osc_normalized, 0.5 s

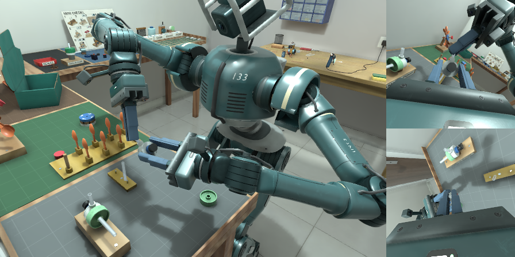R 492 30 192, 31 48 -82, -16 -82 -55, 7. L 475 67 164, 29 -95 -4, -91 -29 29, 37. Base. Camera 755 437 489, -65 -57 -51, -67 74 3

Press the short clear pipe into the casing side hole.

[-0.008, 0.009, -0.019, -0.002, 0.015, 0.011, 1.00, 0.008, -0.008, 0.022, -0.017, -0.012, 0.002, 1.00, 0.000, 0.000, 0.000]
